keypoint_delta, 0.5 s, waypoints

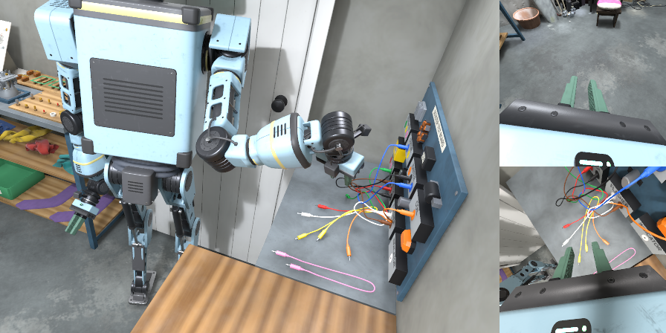R 308 541 754, 35 86 38, 74 -1 -67, 34. L -606 1094 993, -33 54 -77, -84 20 50, 22. Base. Camera 1598, 6 58 82, 99 -11 0

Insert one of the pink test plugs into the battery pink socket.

R473605457418499503445500563 L499500501501501500500500500 B500500500
